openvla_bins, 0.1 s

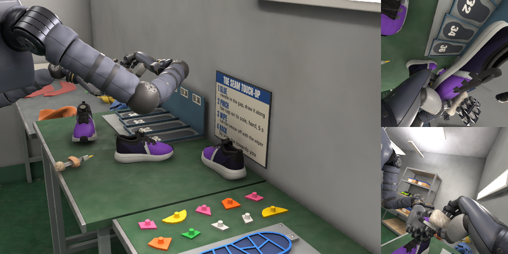R -240 -204 1614, -77 44 45, -40 -90 20, 32, tips 17 24 124, 21 71 125, 3 70 125, -12 69 121, -27 67 109. L -283 -177 1631, 93 -27 -24, -32 -93 -20, 21, tips 15 -28 124, 20 -66 124, 4 -62 125, -13 -56 120, -28 -62 109. Base. Camera 1504, 0 -94 -34

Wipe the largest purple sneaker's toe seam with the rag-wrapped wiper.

126 128 126 127 127 128 45 128 128 128 128 128 128 128 128 128 128 128 128 128 128 128 128 128 128 128 128 128 17 128 128 128 128 128 128 128 128 128 128 128 128 128 128 128 128 128 128
